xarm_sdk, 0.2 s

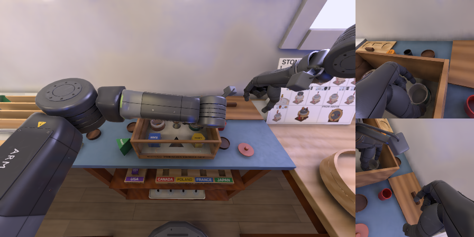R 520 -269 178, 9 -14 -99, 87 49 1, 34, tips 15 13 124, 15 80 125, 6 44 75, -10 41 66, -22 39 60. L 544 -80 59, 22 -26 -94, -78 -63 0, 32, tips 15 -15 125, 15 -80 125, 6 -45 63, -10 -42 56, -22 -41 51. Base. Head 0 32. Camera 202 -2 432, 70 0 -72, 0 -100 0
right.set_servo_cartesian([520.4, -268.6, 178.1, 179.5, 9.8, 119.3])
right.set_gripper_position(301)
right.move_thumb(15.2, 13.0, 124.3)
right.move_index(15.0, 80.3, 125.1)
right.move_middle(6.1, 43.6, 74.7)
right.move_ring(-10.2, 40.5, 66.4)
right.move_little(-21.7, 38.8, 60.0)
left.set_servo_cartesian([544.4, -79.5, 58.9, -179.8, -20.0, -51.3])
left.set_gripper_position(280)
left.move_thumb(15.2, -15.4, 124.5)
left.move_index(15.1, -79.6, 125.3)
left.move_middle(6.5, -44.6, 63.3)
left.move_ring(-10.0, -41.5, 56.2)
left.move_little(-21.6, -41.2, 51.0)
base.move(0.0, 0.0, 0.0)
head.move(-0.1, 32.1)

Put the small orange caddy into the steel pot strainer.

right.set_gripper_position(303)
right.move_thumb(14.9, 13.6, 124.3)
right.move_index(15.0, 80.5, 125.1)
right.move_middle(6.1, 43.6, 74.9)
right.move_ring(-10.3, 40.8, 66.3)
right.move_little(-21.2, 38.8, 60.4)
left.set_servo_cartesian([544.4, -79.5, 61.9, -179.8, -20.0, -51.3])
left.set_gripper_position(305)
left.move_thumb(15.2, -13.1, 124.5)
left.move_index(15.1, -80.8, 125.3)
left.move_middle(6.5, -44.1, 68.8)
left.move_ring(-10.0, -40.5, 60.2)
left.move_little(-21.6, -40.7, 54.0)
base.move(-0.1, 0.0, 0.0)
head.move(-0.2, 32.0)
